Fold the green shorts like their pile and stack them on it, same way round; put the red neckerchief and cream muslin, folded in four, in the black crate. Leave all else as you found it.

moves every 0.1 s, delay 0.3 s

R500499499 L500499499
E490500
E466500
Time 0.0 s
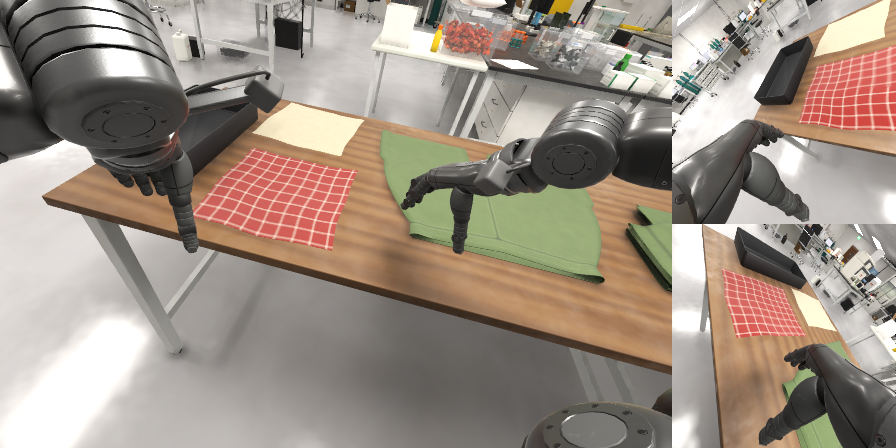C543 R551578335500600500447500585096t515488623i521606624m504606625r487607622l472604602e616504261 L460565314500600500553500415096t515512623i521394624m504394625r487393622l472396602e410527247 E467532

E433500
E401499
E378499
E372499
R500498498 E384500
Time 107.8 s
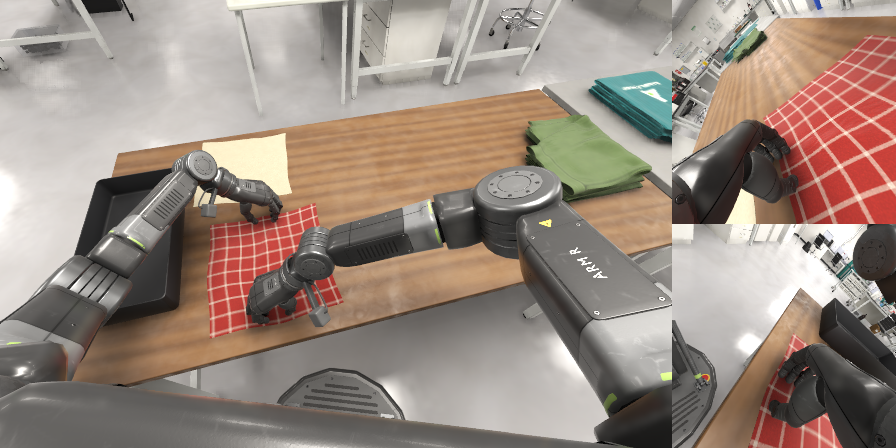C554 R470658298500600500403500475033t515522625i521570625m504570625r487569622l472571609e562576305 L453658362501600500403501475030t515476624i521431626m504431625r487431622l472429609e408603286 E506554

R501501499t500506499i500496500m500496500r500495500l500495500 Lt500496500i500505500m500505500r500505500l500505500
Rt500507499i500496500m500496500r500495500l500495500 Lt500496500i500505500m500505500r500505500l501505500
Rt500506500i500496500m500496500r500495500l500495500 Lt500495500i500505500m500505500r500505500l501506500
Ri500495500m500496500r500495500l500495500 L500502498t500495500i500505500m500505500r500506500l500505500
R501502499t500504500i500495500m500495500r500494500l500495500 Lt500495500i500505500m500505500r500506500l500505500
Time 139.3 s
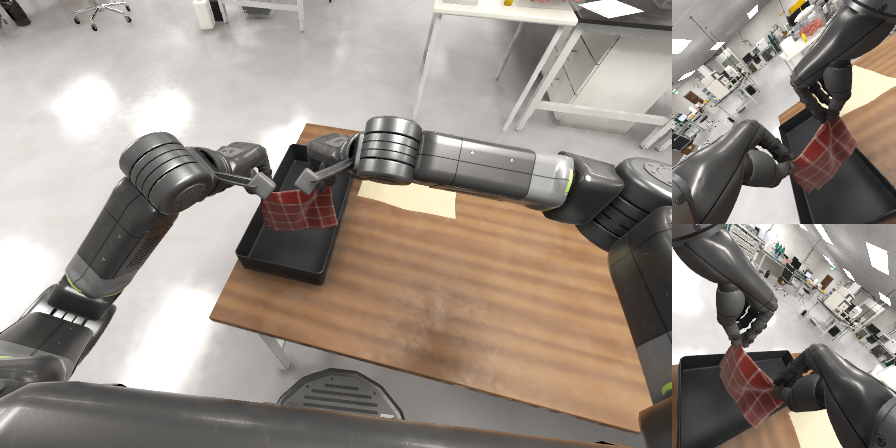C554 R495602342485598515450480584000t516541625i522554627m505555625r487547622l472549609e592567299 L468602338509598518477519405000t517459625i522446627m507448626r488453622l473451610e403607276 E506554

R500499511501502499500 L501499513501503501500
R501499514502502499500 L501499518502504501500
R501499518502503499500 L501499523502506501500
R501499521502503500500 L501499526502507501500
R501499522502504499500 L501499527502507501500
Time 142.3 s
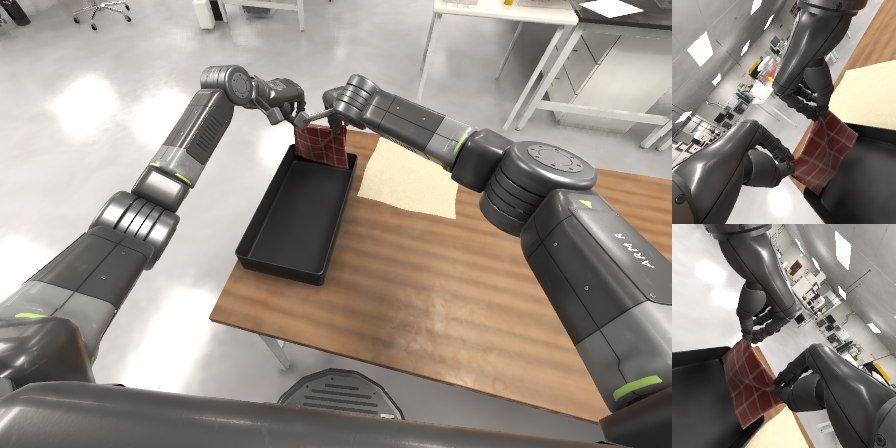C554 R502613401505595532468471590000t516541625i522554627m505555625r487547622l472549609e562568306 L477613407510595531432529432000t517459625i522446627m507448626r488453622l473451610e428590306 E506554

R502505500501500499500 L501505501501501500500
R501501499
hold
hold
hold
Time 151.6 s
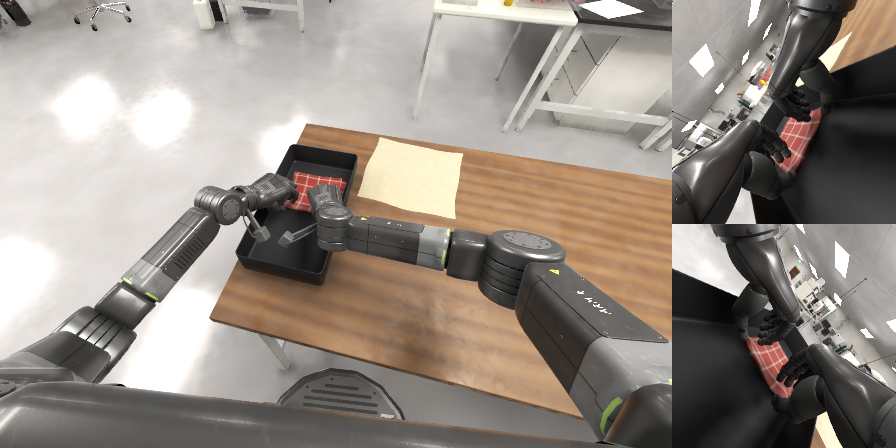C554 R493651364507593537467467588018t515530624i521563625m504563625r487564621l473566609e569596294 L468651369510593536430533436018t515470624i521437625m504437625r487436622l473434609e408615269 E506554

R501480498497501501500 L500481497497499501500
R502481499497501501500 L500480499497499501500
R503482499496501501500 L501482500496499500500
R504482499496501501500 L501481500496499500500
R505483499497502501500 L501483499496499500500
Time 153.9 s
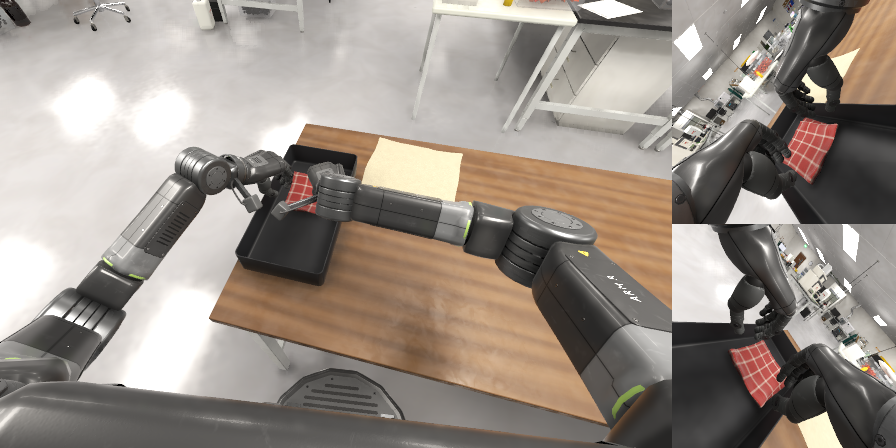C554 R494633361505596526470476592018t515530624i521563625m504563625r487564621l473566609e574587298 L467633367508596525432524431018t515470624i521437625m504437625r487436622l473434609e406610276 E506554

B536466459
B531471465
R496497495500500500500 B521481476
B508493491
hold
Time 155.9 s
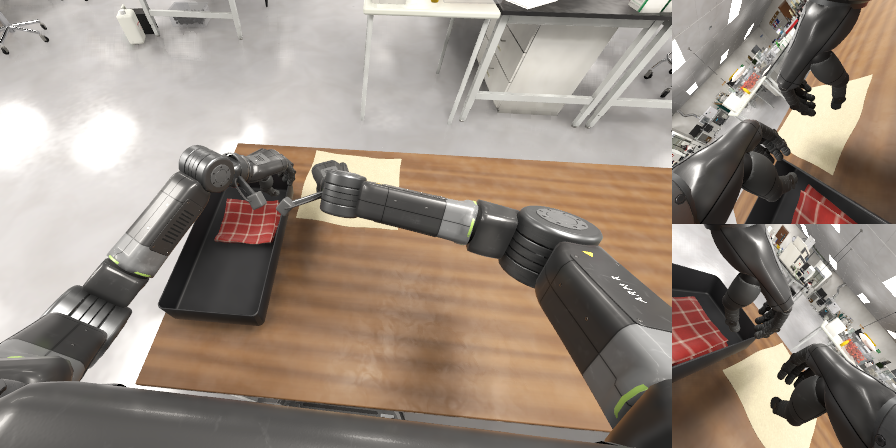C554 R497633362504597525472477593031t515524624i521570625m504570625r487570622l473573609e575587298 L468633369507597524434523428030t515476624i521431625m504430625r487429622l473427609e408610277 E506554

R534501519496507503500e514493499 L514499523495487499500
R533502518496507503500 L514500522495487499500
R532502518496506502500 L512500521495487500500
R531503518495506502500 L511501520495487500500
R529504517496506502500 L510501519496488500500
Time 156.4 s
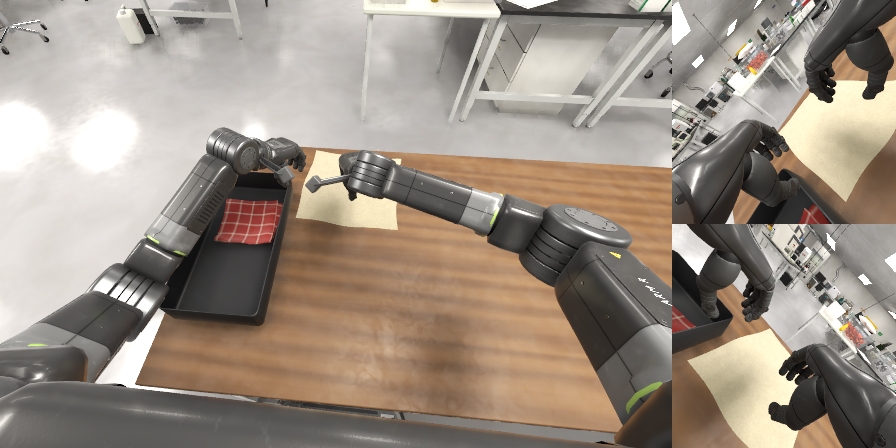C554 R511634371503598517482483597041t515518624i521575625m504575625r487576621l473578609e582585296 L474633380505598517449517415041t515481624i521425625m504425625r487424622l473422609e419610286 E506554

R528504517496507502500 L509502518496489500500
R526505516496507502500 L508502517496489500500
R524506516496507502500 L507503516496490500500
R523509516497507501500 L506507515497490500500
R522513515497507500500 L505513514497491501500
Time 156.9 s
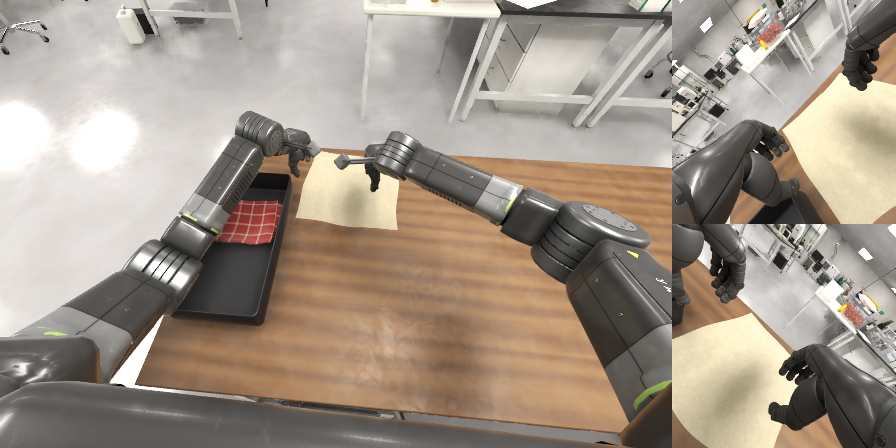C554 R526637380501600510494491599041t515518624i521575625m504575625r487576621l473578609e585583296 L479635390502600509468509406041t515481624i521425625m504425625r487424622l473422609e432606295 E506554

R521520514497507500500 L505522512497492501500
R519524514497507500500 L505527511498492501500
R516526512498506500500 L503531509498493500500
R513523511498505500500 L502528508498494500500
R510519508499504500500 L501522506499495500500
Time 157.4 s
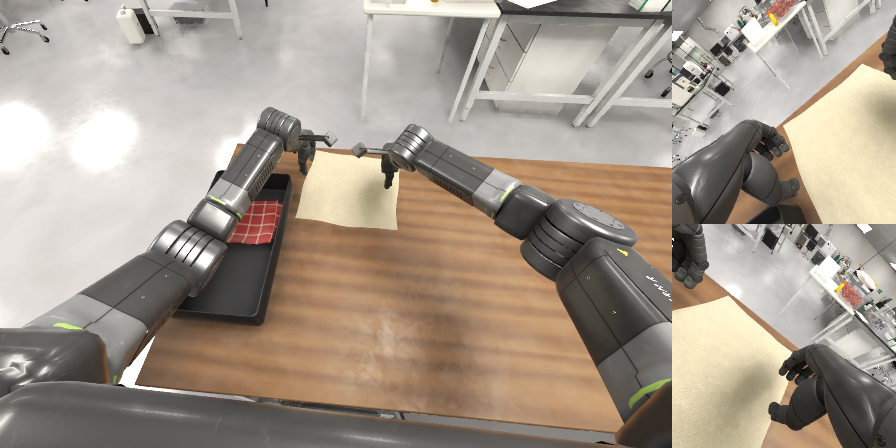C554 R538646388500600502507498600041t515518624i521575625m504575625r487576621l473578609e580584297 L482644398500600502485502401041t515481624i521425625m504425625r487424622l473422609e445601301 E506554

R507513505499503500500 L501515503500497501500
L500508500500498501500
R501501499
L500498499
hold
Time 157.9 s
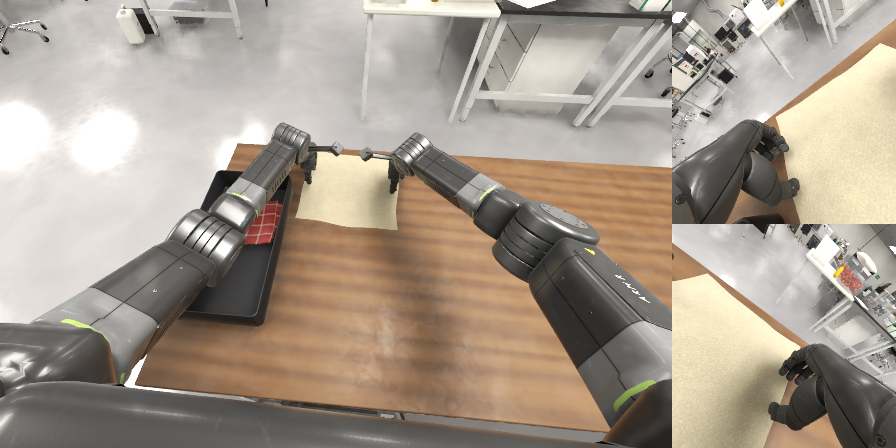C554 R543654392500600500513500599042t515518624i521575625m504575625r487576621l473578609e572586298 L483654400500600500492500400041t515481624i521425625m504425625r487424622l473422609e451598303 E506554

hold
hold
hold
R499498499
L499498499
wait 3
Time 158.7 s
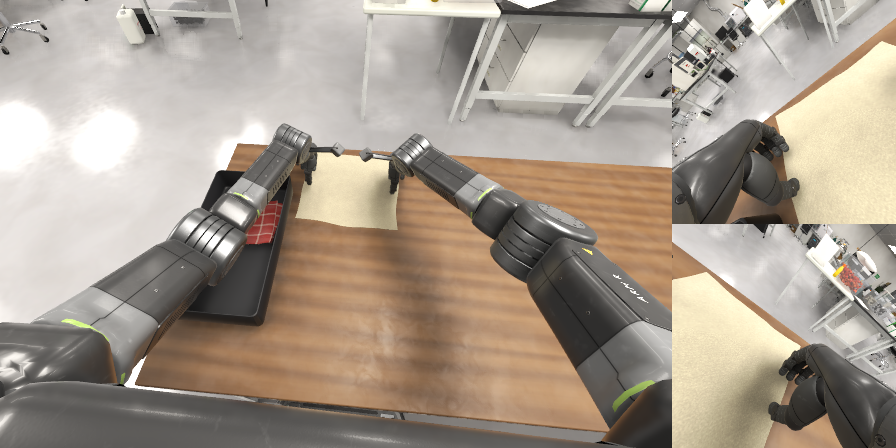C554 R543654392500600500513500599042t515518624i521575625m504575625r487576621l473578609e572586298 L483654401500600500493500400041t515481624i521425625m504425625r487424622l473422609e451597303 E506554

R500499498 L500499499
R501503497 L500503499
R502507497 L500507499
R502509497 L500509499
R501508497 L500509499
R501507498 L500507499
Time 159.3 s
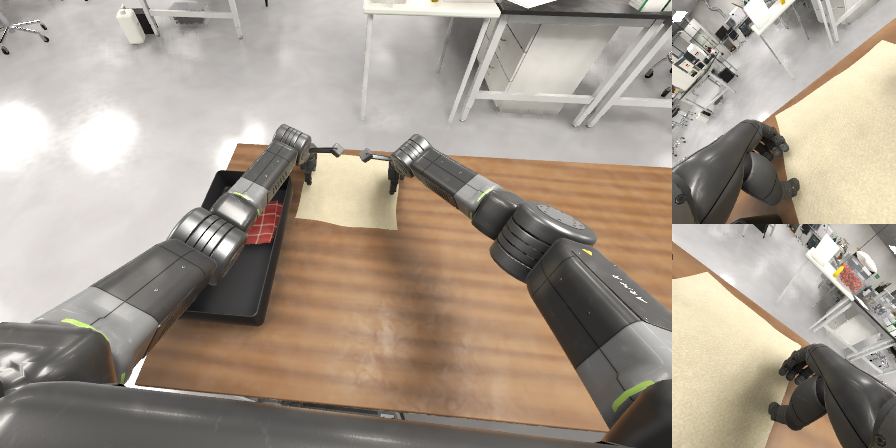C554 R543656392500600500513500599042t515518624i521575625m504575625r487576621l473578609e572587298 L482656401500600500493500400041t515481624i521425625m504425625r487424622l473422609e452597304 E506554

R500505498 L500506498
R500505498 L500505498
R500504498m500501501 Lm500499500
hold
Rt500500501
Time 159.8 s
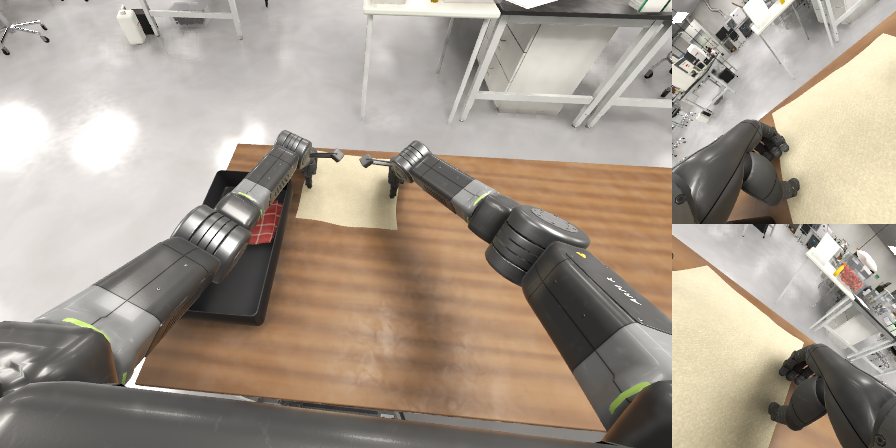C554 R543658393499600500513500599041t515518624i521575625m504575625r487576621l473578609e571588298 L482659402500600501493501400041t515481624i521425625m504425625r487424622l473422609e453596305 E506554

R500503498
Rm499501501 L500504497i500499501
Lt501500501m500498501
R500502498
Rt501499500 Lm500499500
L499504497
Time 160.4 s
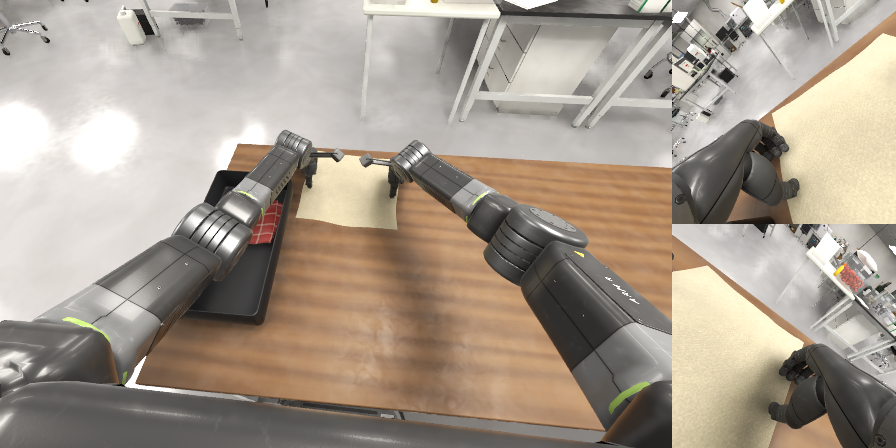C554 R543658393499600500513500599041t515519625i521575625m504575625r487576621l473578609e570588299 L483659402500600501493501400041t515482624i521425625m504425625r487424622l473422609e454596305 E506554

Li501499500
Rm500501501 Lm500501500
Li501498500
R501503498t501505500i500495500m501495500r500495500l500495500 Lt501494500i500506500m500505500r500505500l500506500
Lt500494500i500505500
Rt500506500i500495500m500495500r500495500l500495500 L500504498i500506500m500505500r500505500l500506500
Ri500495500m500495500r500495500l500495500 Lt500494499i500506499m500505500r500505500l500505500
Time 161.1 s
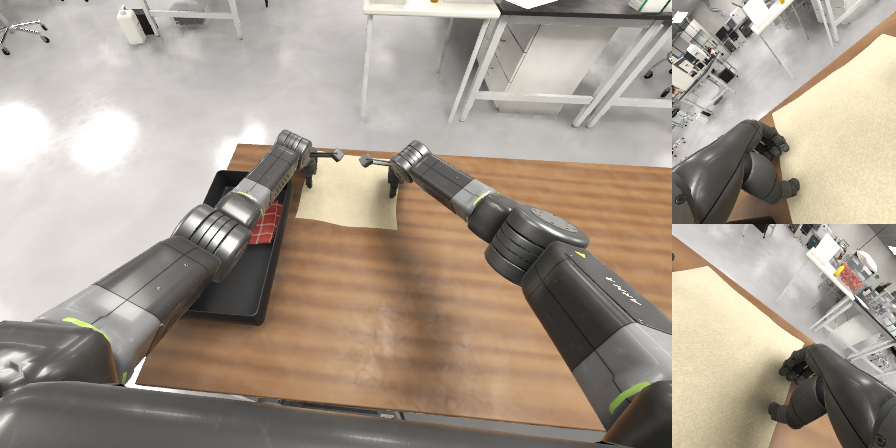C554 R543658392500600500513500599041t515519625i521575625m504575625r487575621l473578609e571588298 L482659402500600500493500400041t515481625i521425626m504425625r487424622l473422609e453596305 E506554

R501502499t500506500m500495500r500495500l500495500 Lt501494499i500506499m500505500r500505500l500505500
Rt500506500i500495500m500495500r500495500l500495500 L499503498t501494500i500505500m500505500r500505500l500505500
Rt500506500i500495500m500495500r500495500l500495500 L499503498i500504500m500505500r500505500l500505500
Rt500507499i500495500m500495500r500495500l500495500 Lt500495500i500504500m500505500r500505500l500505500
Rt500507499i500495500m500495500r500495500l500495500 Lt500494499i500505500m500505500r500506500l500504500
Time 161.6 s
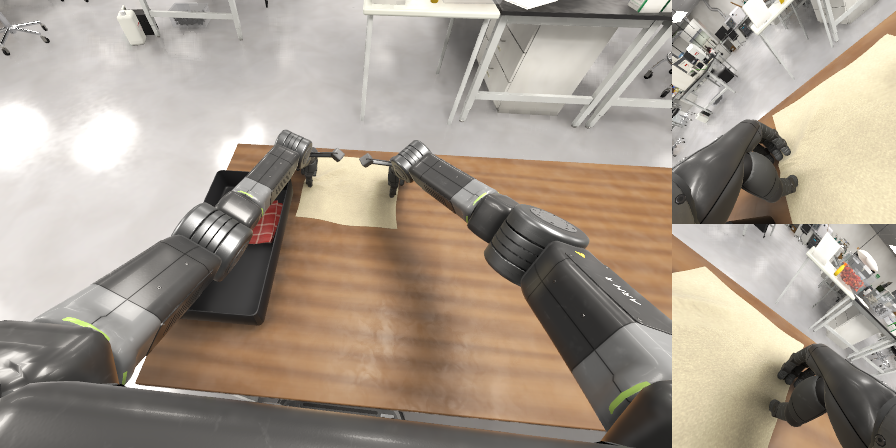C554 R543658392499600500513500599028t515523625i521567625m504566625r487566621l473569609e571588299 L483659402500600500493500400027t514476624i521434625m504433625r487433622l472432609e454596305 E506554

Rt500507499i500495500m500495500r500495500l500495500 Lt500493499m500505500r500506500l500504500
Rt500505500i500495500m500495500r500495500l500495500 Li500504500m500505500r500506500l500504500
Rt500504500i500495500m500495500r500495500l500495500 Lt500496500i500505500m500505500r500506500l500504500
R500502498t500504500i500495500m500495500r500495500l500495500 Lt500496500m500505500r500506500l500504500
Rt500505500i500495500m500495500r500495500l500495500 L499504497t500496500i500505500m500505500r500506500l500505500
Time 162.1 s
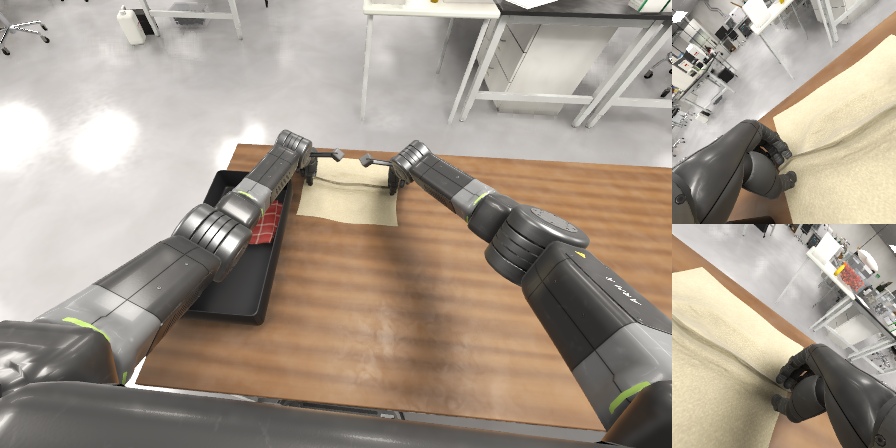C554 R543658392499600500513500599012t515532624i521559625m504559625r487559622l472561609e571588298 L483659402500600500493500400013t515469624i521441625m504441625r487442622l472439609e454596305 E506554

Rt500505500i500494500m500495500r500495500l500495500 Lt500495500i500505500m500505500r500506500l501505500
Rt500507499i500494499m500494499r500495500l500495500 L499504497499500500500t500495500i500505500m500505500l501505500
Rt500508499i500493498m500494499r500495500l501495500 Lt500493500i500506499m500505500l500505500
Rt501512497i499493498m500496498 Lt500496499i500504499m500501499l500504500
Rt503528489i498486494m501492496 Lt502479493i498511496m500506497
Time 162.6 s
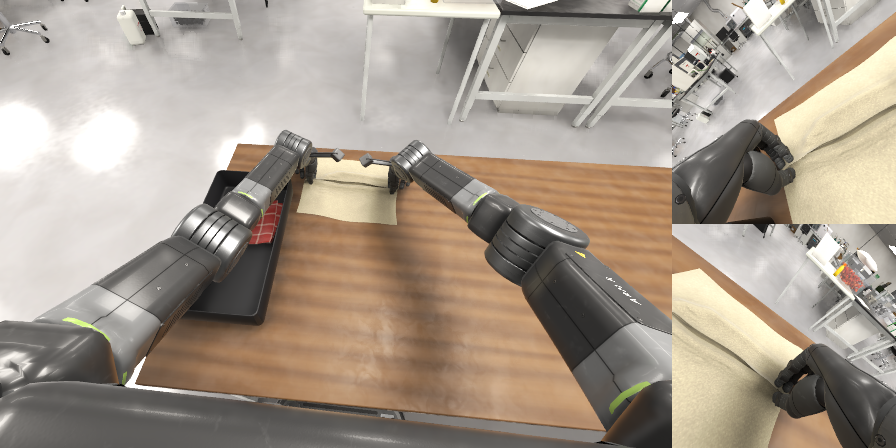C554 R543658392499600500513500599003t515534625i521553626m504553626r487551622l472553609e571587298 L483658402500600501493501400003t515466625i521447626m504448626r487451622l472447609e454596305 E506554

Rt506542478i497478489m501488493 Lt504464483i497519491m501511494
Rt507544475i497476488m501488493 Lt506455475i497526487m501514493
Li497526487
R501504498t507537478 L498506497
R501504498t507537478 Lt505460477
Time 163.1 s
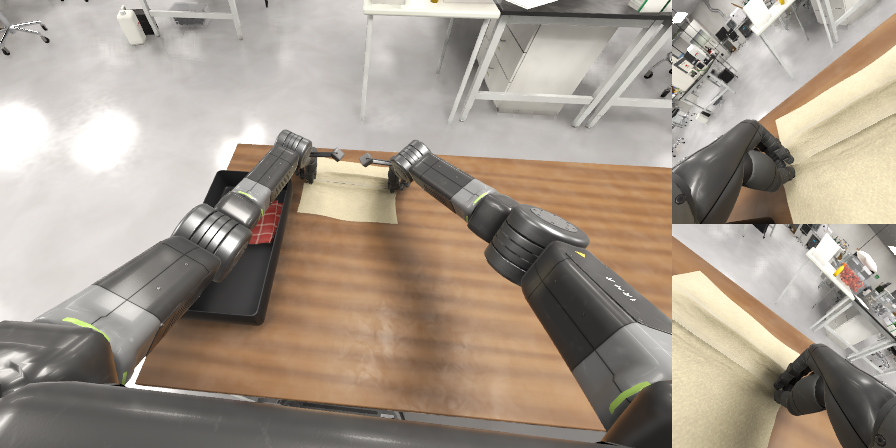C554 R543658393499600500513500599000t513540624i521550626m503549625r487547622l473549609e571587299 L483658402500600501492501400000t515462624i522447626m505450625r487453622l472451609e453596305 E506554

L498506497
R501503497
L498505496t505461477
R501503498m503489494
L498504496
hold
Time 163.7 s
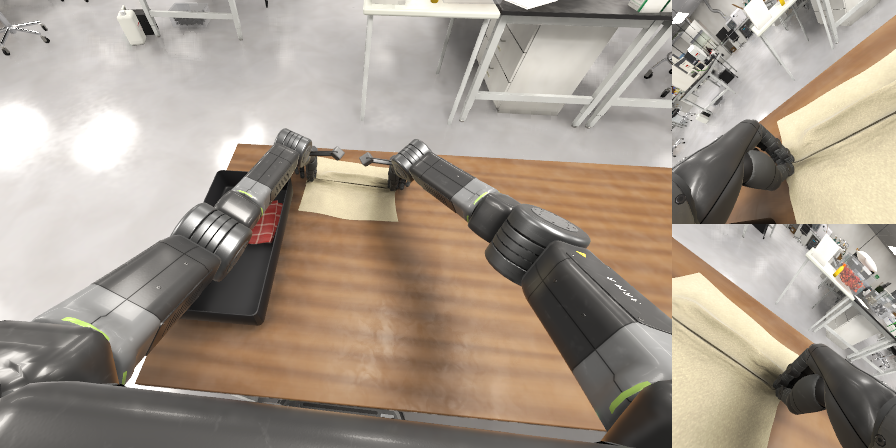C554 R543657393499600500513500599000t514543623i522550625m502549625r487547622l473549609e571587299 L483658402500600501493501400000t516460624i522447627m506450626r487453622l472451609e453596305 E506554

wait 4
L499505497
R501502497
hold
R501503498 L499504497
hold
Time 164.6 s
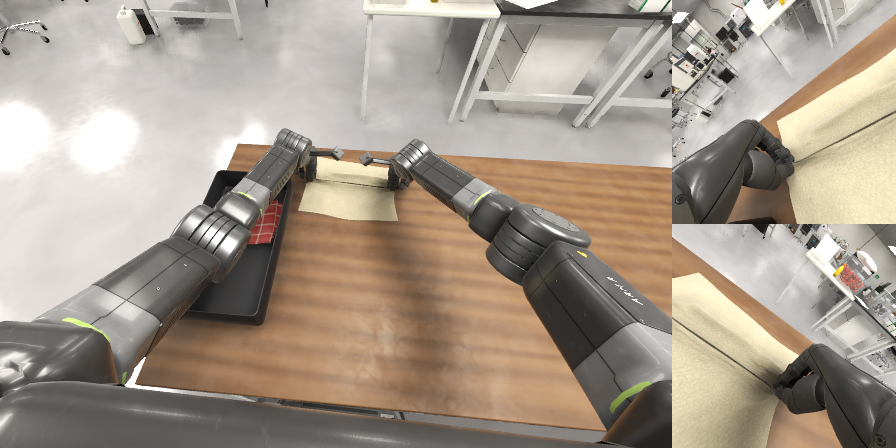C554 R543657393499600500513500599000t514543623i522550626m504550625r487547622l473549609e571587298 L483658402500600501493501400000t516460624i522447626m506450626r487453622l472451609e453596305 E506554

hold
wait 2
R501500498 L499501497
R501497498 L499498497
R502492498 L498493497
R501487498 L499488498
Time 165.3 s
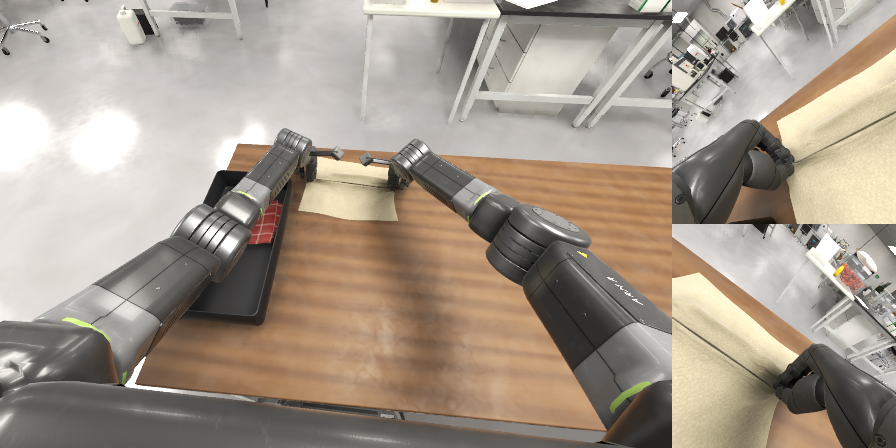C554 R543657392499600500513500599000t514543623i522550626m504550625r487547622l473549609e571587298 L483658402500600500493500400000t516460624i522447626m506450626r487453622l472451609e453596305 E506554

R501482498 L499482498
R500480498 L499479498
R501479499 L499478499
R500480499 L500479499
R500479499 L500478500
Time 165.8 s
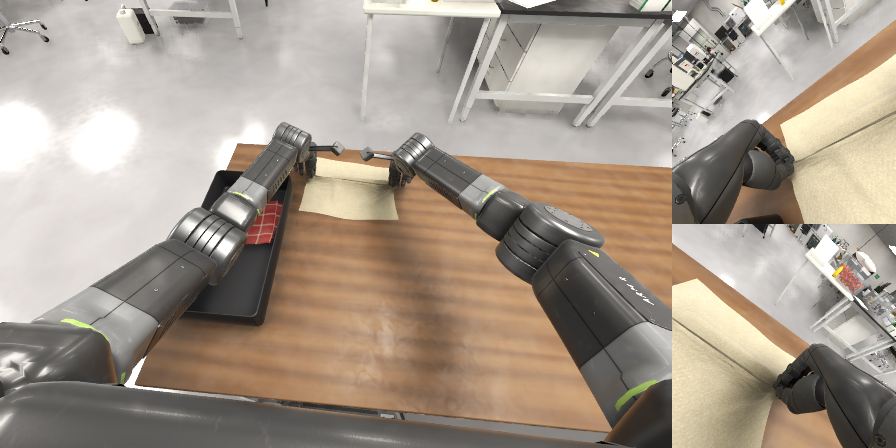C554 R543652392500600500513500599000t514543623i522550625m504550625r487547622l473549609e574586298 L483653401500600500493500400000t516459624i522447626m506450626r487453622l472451609e451597303 E506554

R501479499 L500479499
R501478499 L499478499500501500500
R500479499 L499479498
R499479499500501499500 L499479499500502500500
R500479499 L500479499500502500500
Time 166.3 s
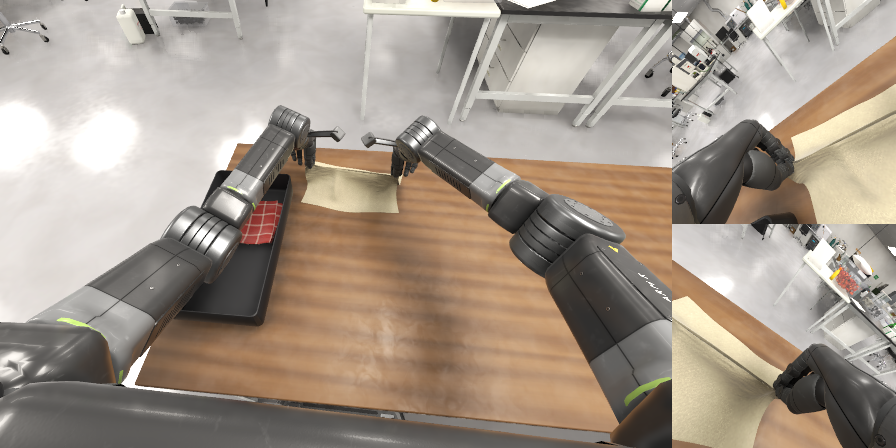C554 R543641392500600500513500599000t514543623i522550625m504550625r487547622l473549609e579582298 L483642401500600500492500400000t516459624i522447626m506450626r487453622l472451609e449597304 E506554

R500479499 L500479499500502500500
R501480499e504489503 L500479499500503500500
R500479499500501500500 L500479499
R500479498 L500479499500503500500
R500481498 L500481499
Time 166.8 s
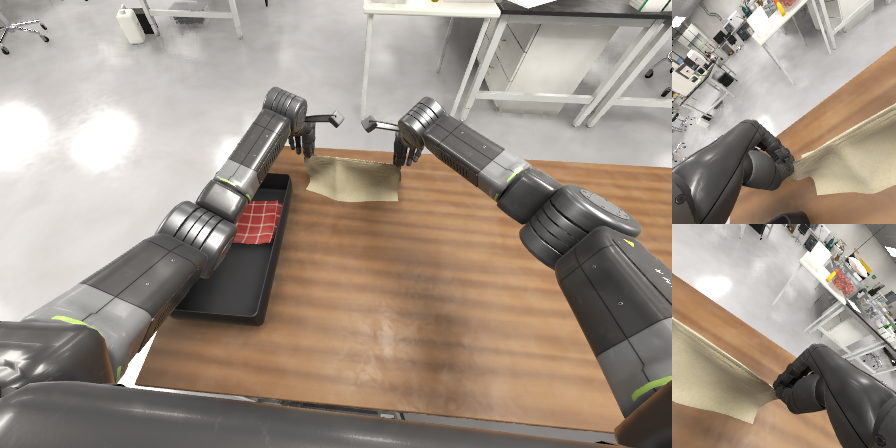C554 R543632392500600500514500599000t514543623i522550625m504550625r487547622l473549609e581578299 L483632401500600500489500401000t516459624i522447626m506450626r487453622l472451609e447595305 E506554

R500483499 L499483499499502500500
R500487499 L499487499
R500490499 L499490499500501500500
hold
R500497499
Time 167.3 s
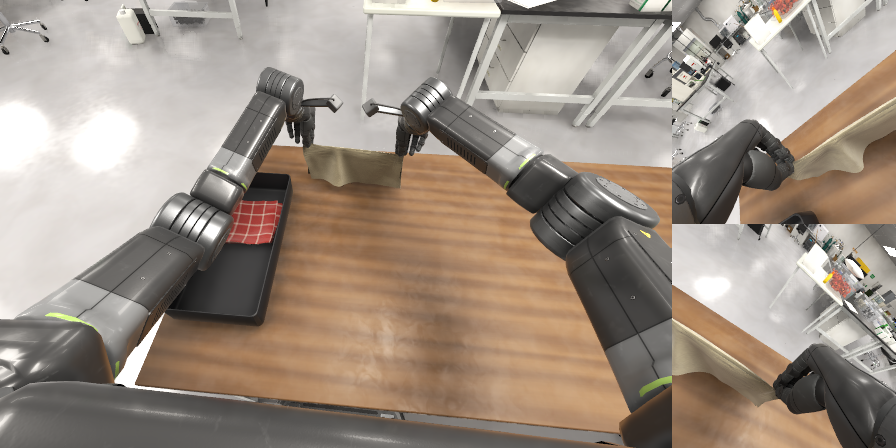C554 R543623392500600500515500599000t514543623i522550626m504550625r487547622l473549609e582574300 L483623401500600499485499401000t516459624i522447626m506450626r487453622l472451609e447592307 E506554

hold
hold
hold
hold
hold
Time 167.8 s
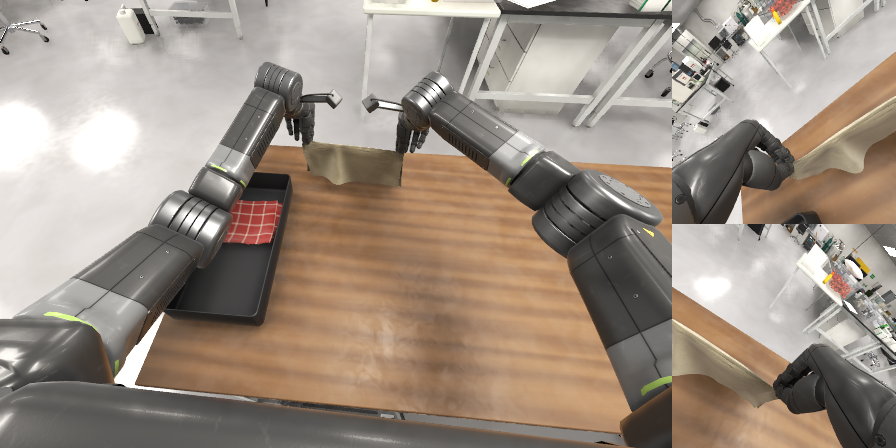C554 R543622392500600500515500599000t514543623i522550626m504550625r487547622l473549609e583574300 L483622401500600499485499401000t516459624i522447626m506450626r487453622l472451609e447592307 E506554

hold
hold
hold
hold
hold
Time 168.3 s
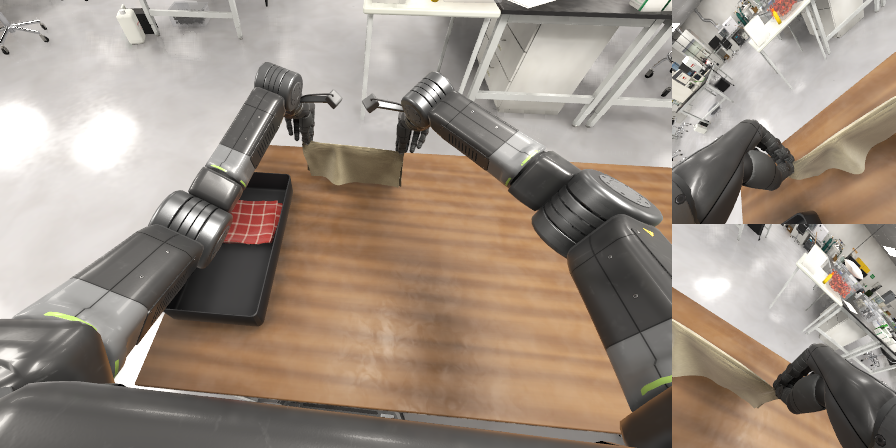C554 R543622392500600500515500599000t514543623i522550626m504550625r487547622l473549609e583574300 L483622401500600499485499401000t516459624i522447626m506450626r487453622l472451609e447592307 E506554

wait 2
R501499499500499500500 L500498495500499500500
R501499500500497500500 L500498491500496500500
R501499500500494500500 L500499486500493500500
R500499501500491500500 L500499482501491500500
R500499501501489500500 L500499478501489500500
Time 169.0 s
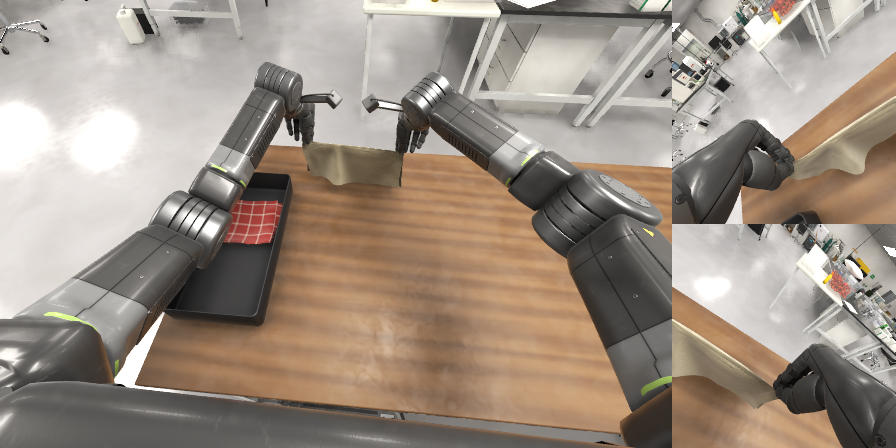C554 R543622392500600500515500599000t514543623i522550626m504550625r487547622l473549609e583574300 L483622400500600499485499401000t516459624i522447626m506450626r487453622l472451609e447592307 E506554

R500500502501487500500 L500499476500488500500e492512491
R500500502500486500500 L501500475500487500500e490508494
R499500503500486501500 L502500474500487500500
R498499503500487501500 L502500475499487500500
R498499502500487500500 L503500474499487500500e509513490
